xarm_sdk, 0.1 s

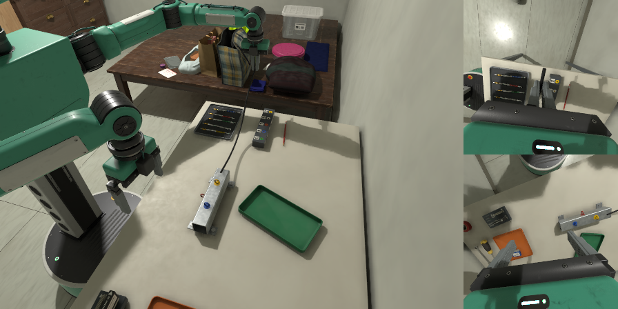R 606 -131 1090, 0 0 -100, 0 100 0, 110. L 578 674 1018, 3 8 -100, 99 14 4, 6. Camera 964 -413 1592, -30 65 -70, 91 42 0
right.set_servo_cartesian([606.2, -131.1, 1090.3, -179.9, -0.1, 179.9])
right.set_gripper_position(850)
left.set_servo_cartesian([578.0, 674.5, 1017.8, 177.5, -4.0, 98.1])
left.set_gripper_position(47)

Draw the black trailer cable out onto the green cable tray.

right.set_servo_cartesian([606.2, -131.0, 1090.2, -180.0, -0.1, 179.9])
left.set_servo_cartesian([580.1, 658.7, 1058.6, 175.6, -1.0, 98.2])
left.set_gripper_position(0)
